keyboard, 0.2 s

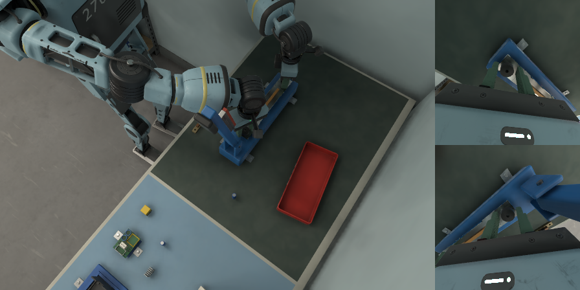R 53 969 449, -4 100 -5, -88 -5 -47, 37. L 193 971 637, 1 100 -1, -11 -1 -99, 37. Base. Camera 1055, -3 92 38, 100 4 0

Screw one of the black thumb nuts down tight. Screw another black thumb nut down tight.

R> i1 q24 j1 L> w1 q24 j1
